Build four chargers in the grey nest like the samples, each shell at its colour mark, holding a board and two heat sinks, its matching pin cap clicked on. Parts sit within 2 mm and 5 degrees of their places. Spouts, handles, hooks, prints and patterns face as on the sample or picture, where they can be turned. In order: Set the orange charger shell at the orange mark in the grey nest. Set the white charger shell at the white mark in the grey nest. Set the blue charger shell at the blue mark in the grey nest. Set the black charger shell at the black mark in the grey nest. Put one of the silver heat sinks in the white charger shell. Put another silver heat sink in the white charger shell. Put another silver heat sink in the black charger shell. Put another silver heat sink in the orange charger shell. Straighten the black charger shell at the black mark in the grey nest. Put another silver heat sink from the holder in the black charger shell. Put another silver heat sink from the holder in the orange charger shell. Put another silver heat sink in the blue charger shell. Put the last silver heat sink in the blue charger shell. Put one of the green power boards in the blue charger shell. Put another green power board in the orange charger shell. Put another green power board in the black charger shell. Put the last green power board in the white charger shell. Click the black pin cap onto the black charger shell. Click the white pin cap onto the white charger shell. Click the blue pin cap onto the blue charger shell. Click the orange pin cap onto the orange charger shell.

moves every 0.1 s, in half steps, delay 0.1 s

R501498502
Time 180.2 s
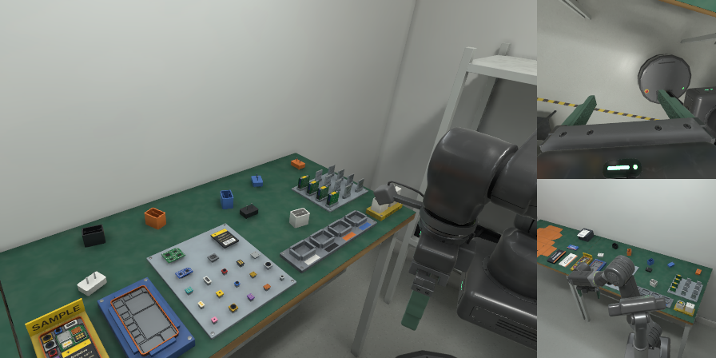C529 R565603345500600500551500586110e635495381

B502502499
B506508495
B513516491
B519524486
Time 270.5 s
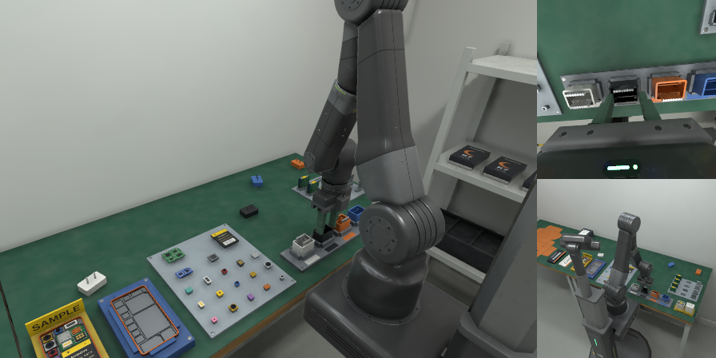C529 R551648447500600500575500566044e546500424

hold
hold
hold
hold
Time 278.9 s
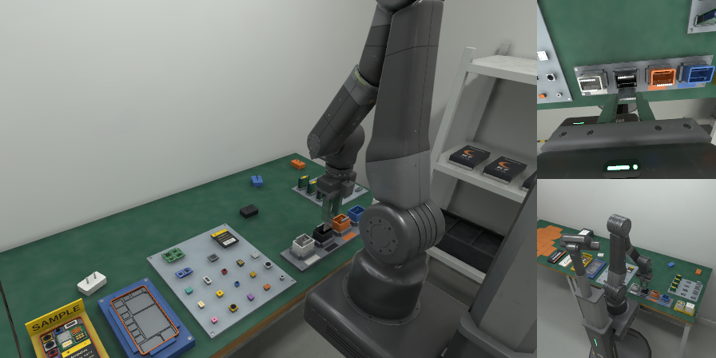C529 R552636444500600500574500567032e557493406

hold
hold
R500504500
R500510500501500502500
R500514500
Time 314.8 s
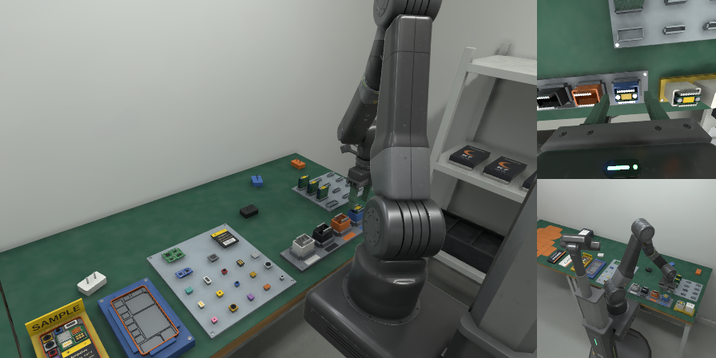C529 R579643476500600500575500566061e566502435

R450486571
R443500581
R441508581
R445512575
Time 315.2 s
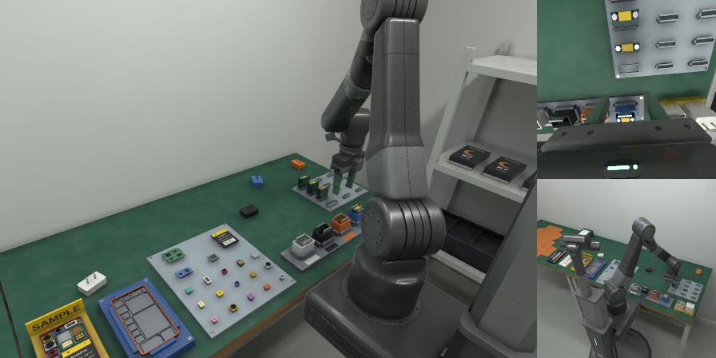C529 R568640492500600499575500566061e562504439

R451516568
R464516550
R480516527503500501500
R491510509
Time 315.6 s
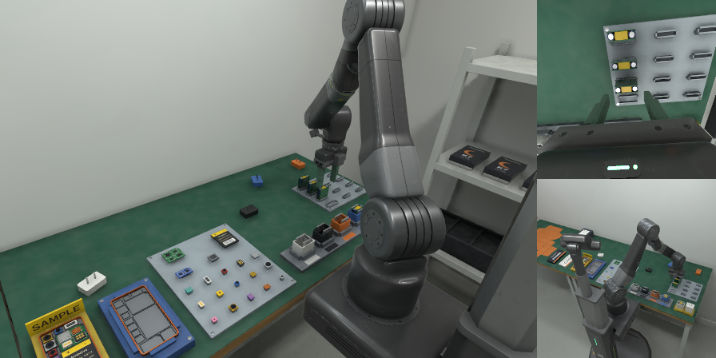C529 R558644505500600499575500566061e556511448

hold
hold
R501504497
R501512497
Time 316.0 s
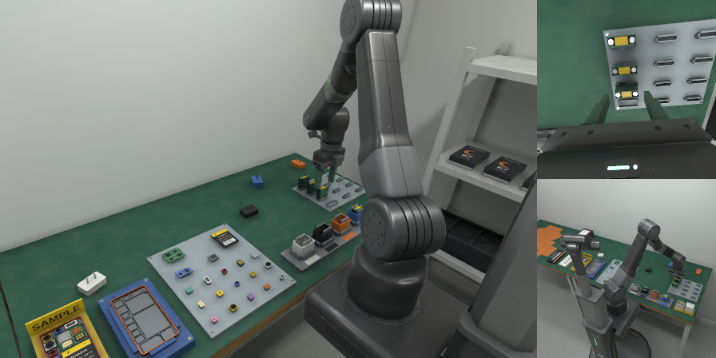C529 R558645506500600500575500566061e555513450

R501514497
R499514498500500500460
R499510498500500500460
R499506498500500500460
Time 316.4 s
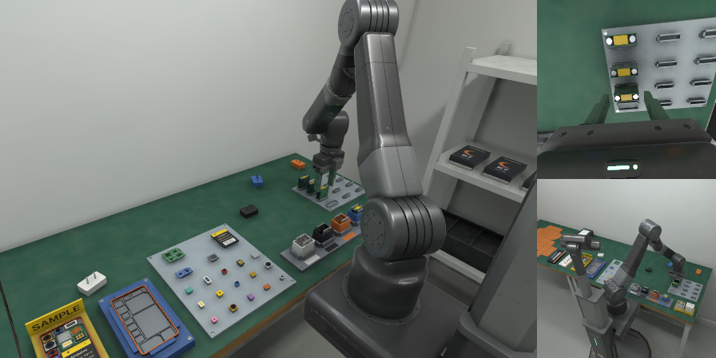C529 R558649506500600500575500566061e554514452

R501502497500500500460
R501500497500500500490
R501500497500500500490
R501500497500500500490
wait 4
R501488497
R500472496
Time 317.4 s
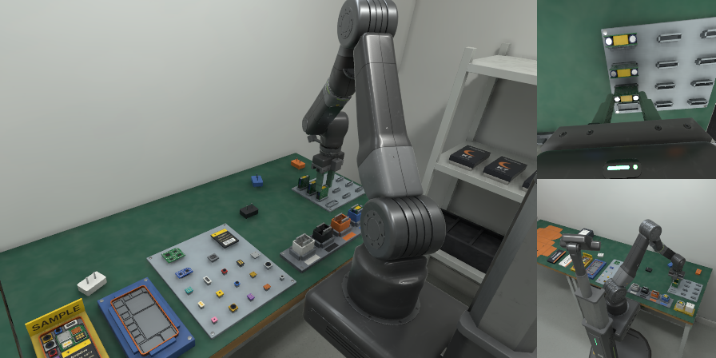C529 R558649506500600500575500566044e554515452

R501450488
R505438473
R507446446
R511462421
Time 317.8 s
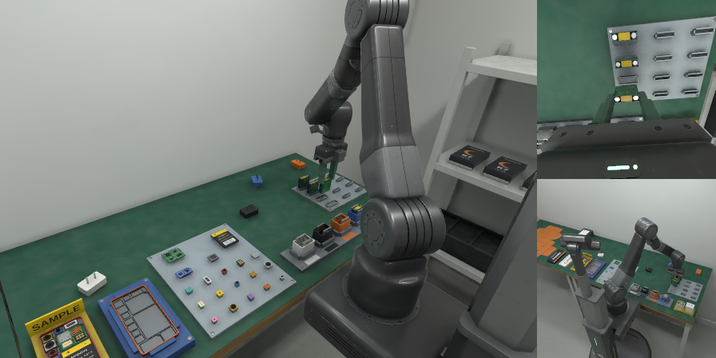C529 R559638502500600500575500566044e556509445

R512474405
R515480397
R514482396
R515482397
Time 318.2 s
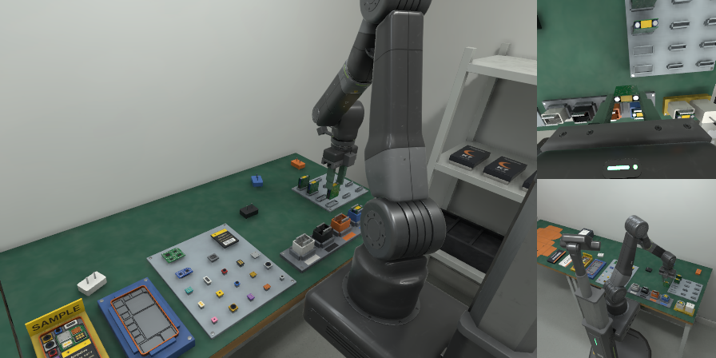C529 R562633481500600500575500566044e559500430

R514486405
R511494417
R507506446
R505514473
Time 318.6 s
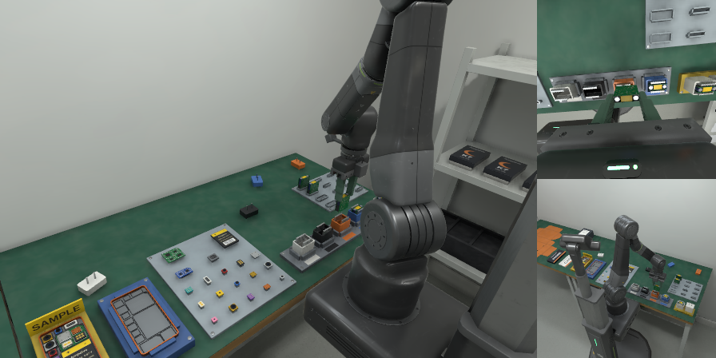C529 R564631462500600500575500566044e562494414

R502512490
hold
hold
hold
R500502500
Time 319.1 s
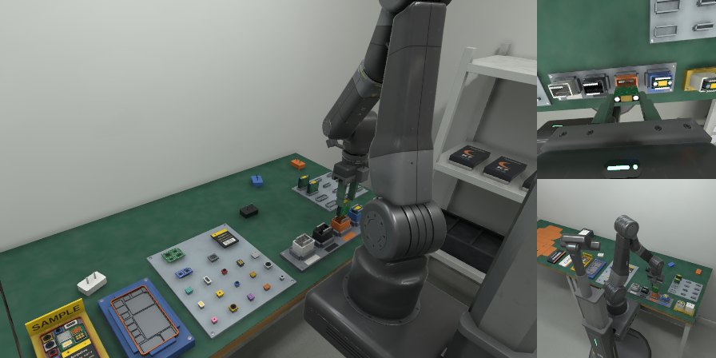C529 R565633460500600500575500566044e562494415

R500508500
R499514498
R499516498
R500518500
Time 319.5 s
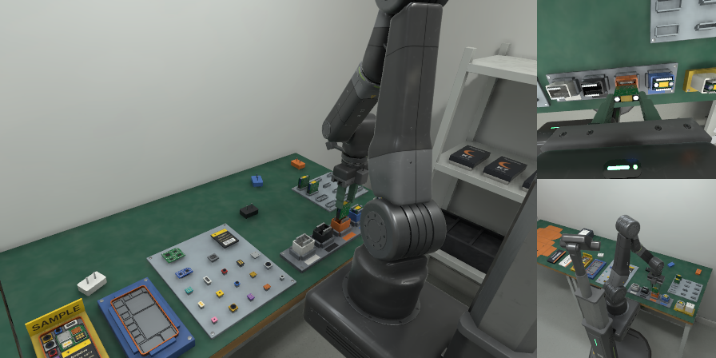C529 R565635460500600500575500566044e561495417

R500520500
R499522498
R499522498
R500526500
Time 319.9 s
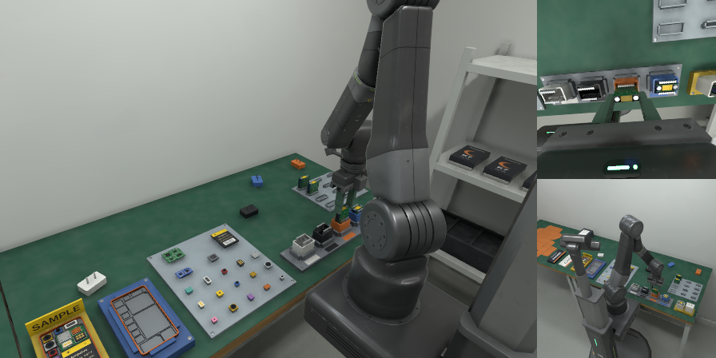C529 R565640460500600500575500566044e559497422

R500530500
R499528498
R501522497
hold
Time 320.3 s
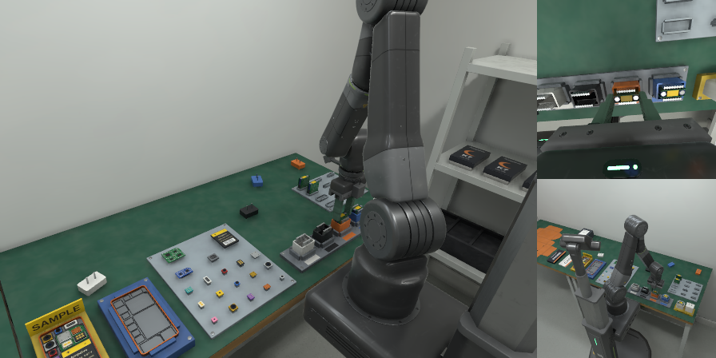C529 R565646460500600500575500566044e557500429

R499502498
hold
hold
R502500499500500500512
hold
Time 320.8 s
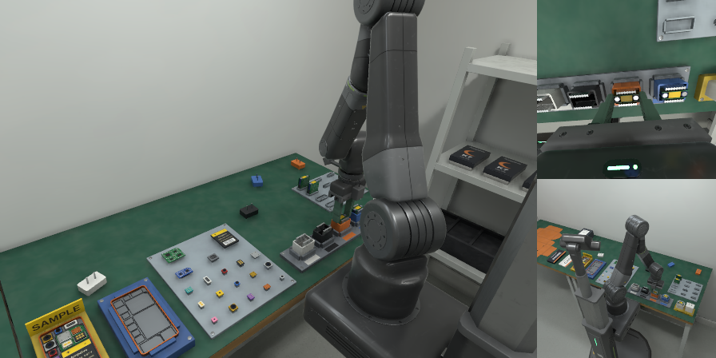C529 R565647460500600500575500566044e556501431

hold
R499498498
hold
hold
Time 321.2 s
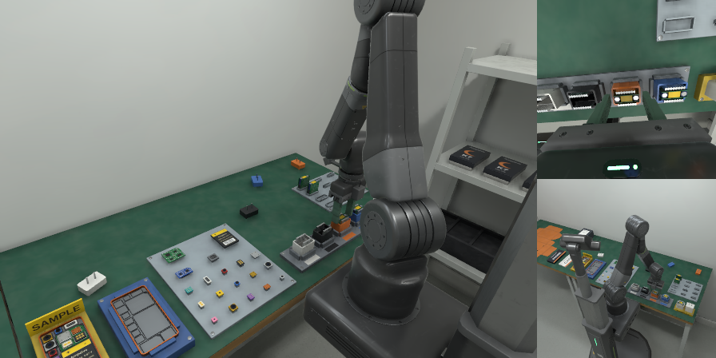C529 R565647460500600500575500566056e557501431

R499498498
R499486498
R499474503500500500505
R493466528
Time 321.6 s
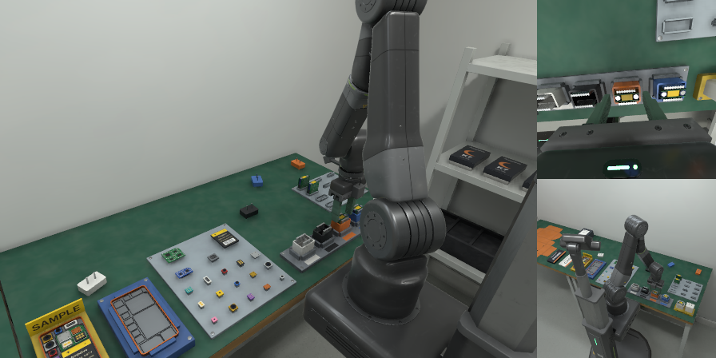C529 R565645460500600500575500566056e557500430

R487466555
R479476581
R473490597
R472500604
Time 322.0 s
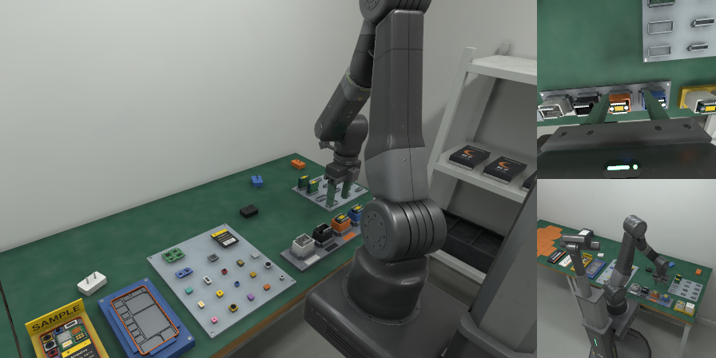C529 R561639474500600500575500566061e558499428

R472504604
R472506602
R473508602
R475512596
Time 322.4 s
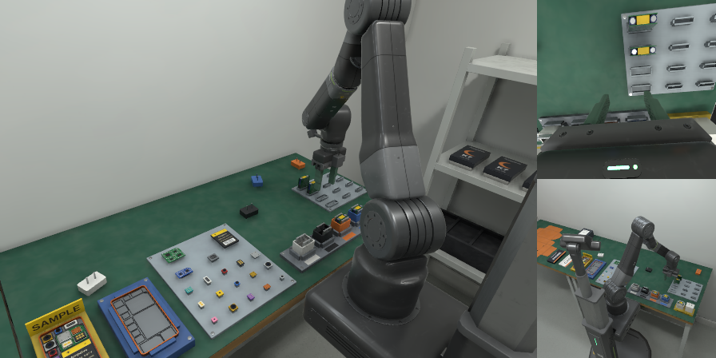C529 R555641497500600499575501566061e554506441

R478516584
R485518556
R492516528
R495508509
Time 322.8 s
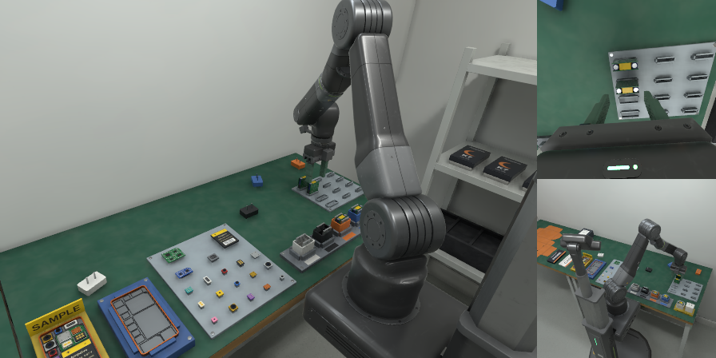C529 R551645513500600499575501566061e551515452

R498502501
hold
hold
R501504497
R501510497
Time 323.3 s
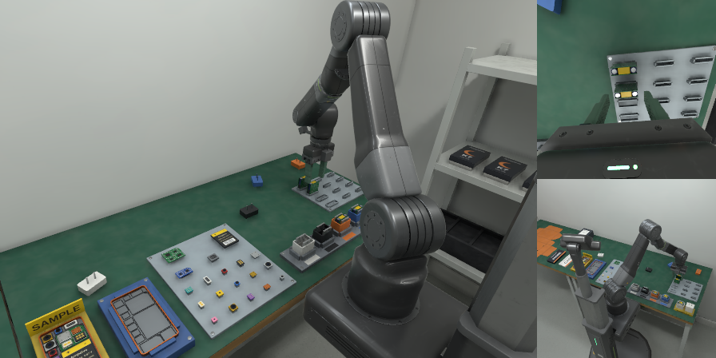C529 R550645514500600500575500566061e551517453

R499514498
R499514498502500499460
R498510496502500499460
R498506496500500500460
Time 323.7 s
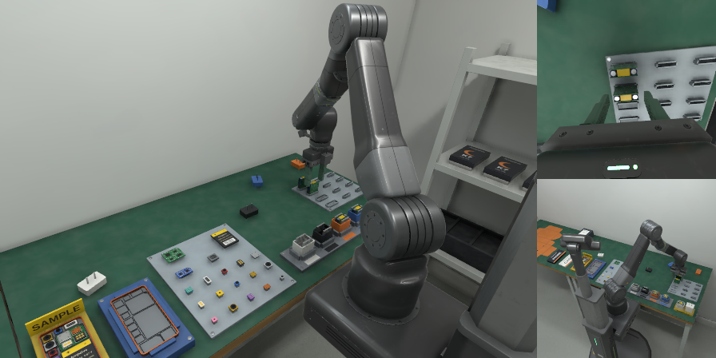C529 R550649514500600500575500566061e550518455

R501502497500500500460
R501500497500500500490
R501500497500500500490
R501500497500500500490
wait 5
R501488497
R500474496
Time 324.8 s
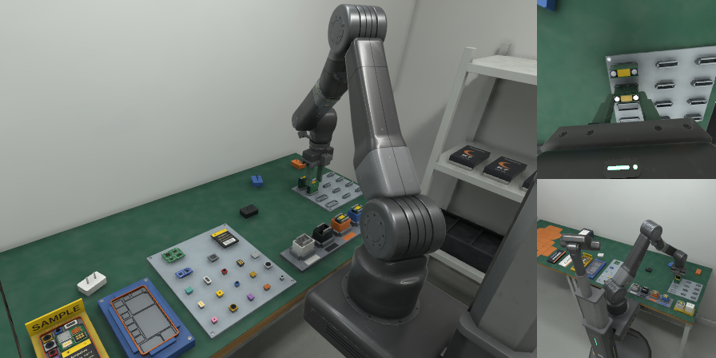C529 R550649514500600500575500566044e550518455

R499452489
R499438474
R499448447
R499466423
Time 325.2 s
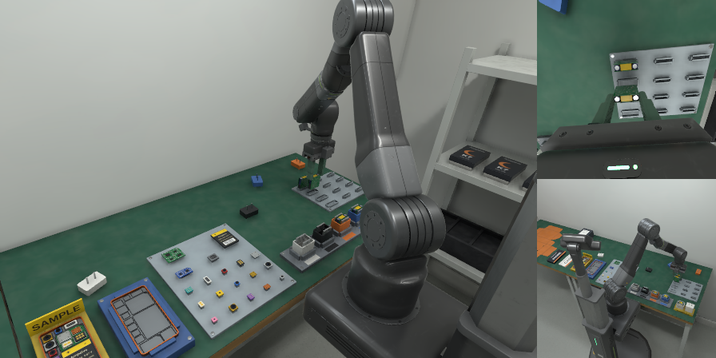C529 R550640512500600500575500566044e552513449

R498480408
R498484399
R498486394
R500486394
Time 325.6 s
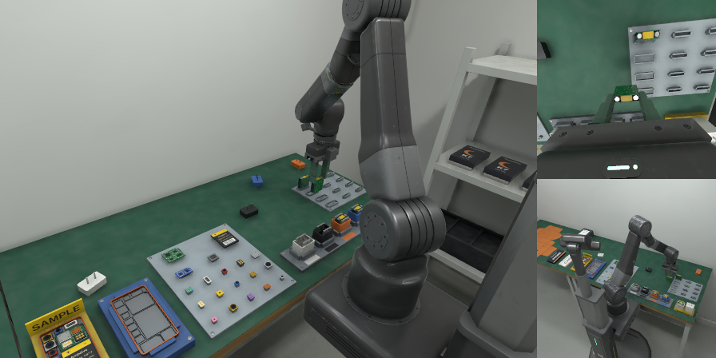C529 R550635493500600500575500566044e553504435

R499488396
R499488396500498500500
R499486396
R499488396
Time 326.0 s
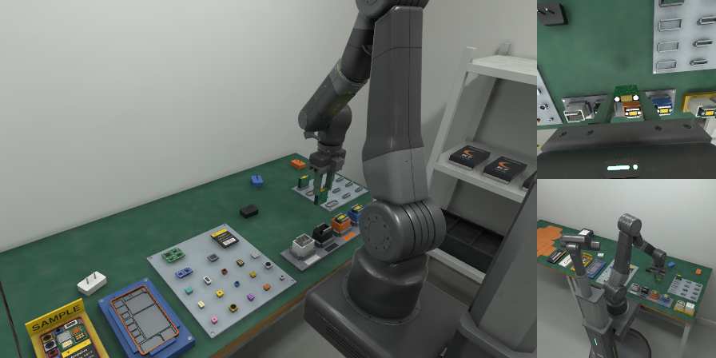C529 R550632470500600501575499567044e555496419

R499492405
R499500419
R499510447
R499516474
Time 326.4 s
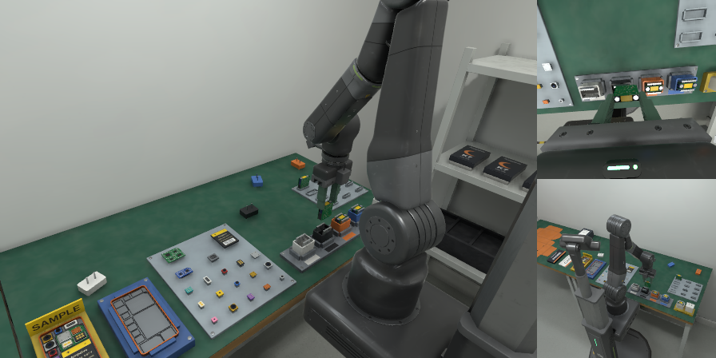C529 R550631450500600501574499567044e558492404

R498512492
hold
hold
hold
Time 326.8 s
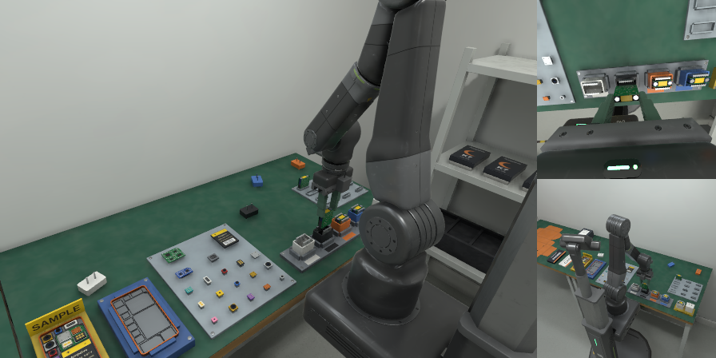C529 R549633446500600500574499567044e557492405

hold
hold
R501500502
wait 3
R500502500
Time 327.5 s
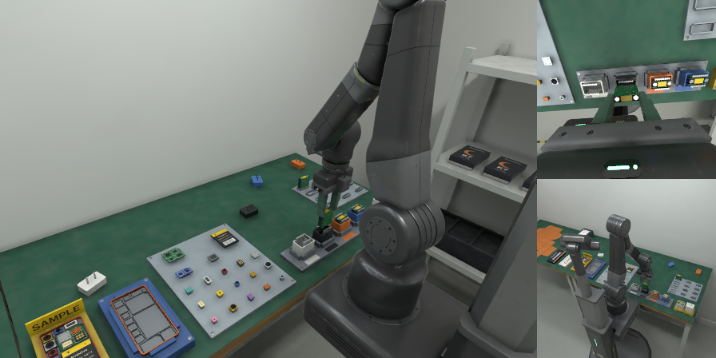C529 R549633447500600500574499567044e557492405

R500506500
R500512500
R502518499
R500520500
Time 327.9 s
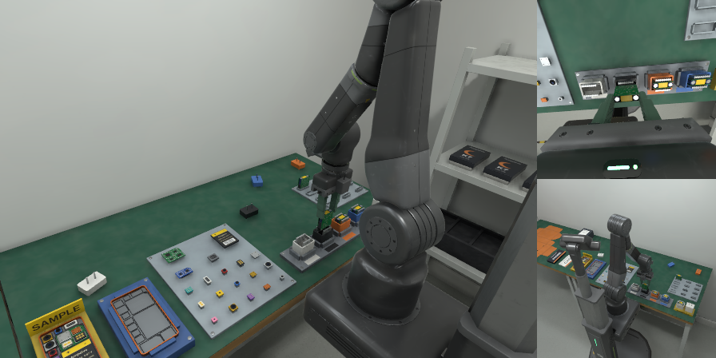C529 R549635447500600500574499567044e556493407

R499520498
R501522497
R502522499
R500526500
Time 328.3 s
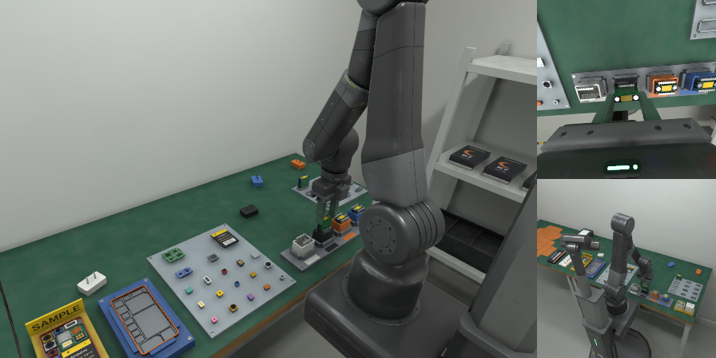C529 R550640447500600500574499567044e552495413

R500530500
R500528500
R500522500
R499512498
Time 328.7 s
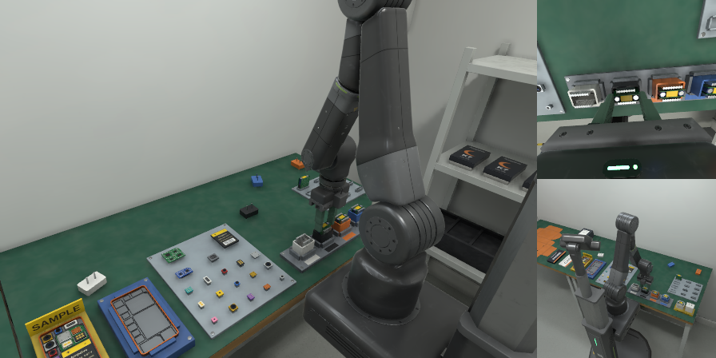C529 R549647447500600500574499567044e547499421

hold
hold
R502502499500500500512
hold
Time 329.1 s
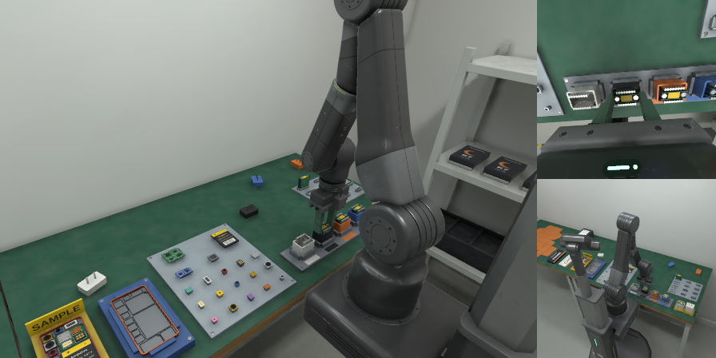C529 R549647447500600500574499567044e546500423

hold
hold
R499496498
R499486498
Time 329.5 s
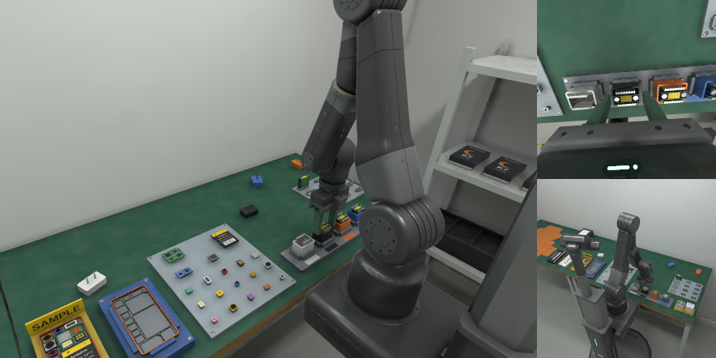C529 R550648447500600500574500567056e546500423

R500474504500500500505
R499466525
R497464550
R495474578
